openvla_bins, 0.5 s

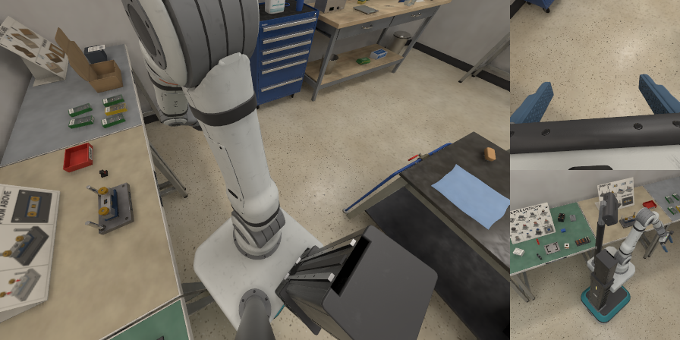R -152 -200 689, 36 -15 92, 86 43 -27, 110. Base. Head -46 57. Camera 672, 0 -54 -84

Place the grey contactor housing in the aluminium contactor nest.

127 128 128 128 128 128 255 127 126 187 128 128
